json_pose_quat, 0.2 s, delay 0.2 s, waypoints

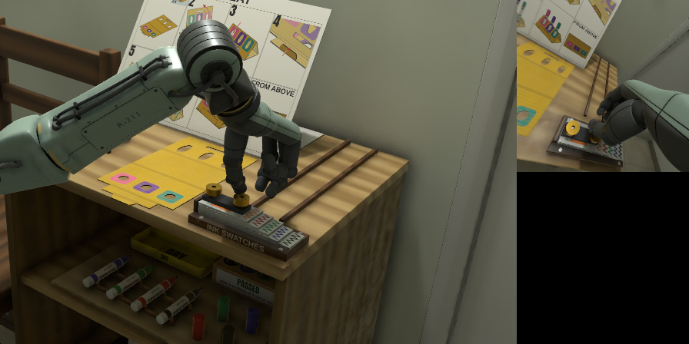R 548 -237 63, 1 0 -100, 100 3 1, 19, tips 36 45 145, 31 83 150, 8 83 150, -13 48 80. Camera -123 -898 537, 65 63 -43, 72 -68 9
{"arm": {"position": [0.548, -0.237, 0.063], "rotation": [0.001, 0.697, 0.717, 0.004], "gripper": 0.019, "thumb": [0.036, 0.045, 0.145], "index": [0.031, 0.083, 0.150], "middle": [0.008, 0.083, 0.150], "ring": [-0.013, 0.048, 0.080]}}

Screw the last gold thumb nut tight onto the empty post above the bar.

{"arm": {"position": [0.536, -0.239, 0.063], "rotation": [0.004, 0.693, 0.721, 0.000], "gripper": 0.038, "thumb": [0.009, 0.025, 0.148], "ring": [-0.013, 0.048, 0.078]}}
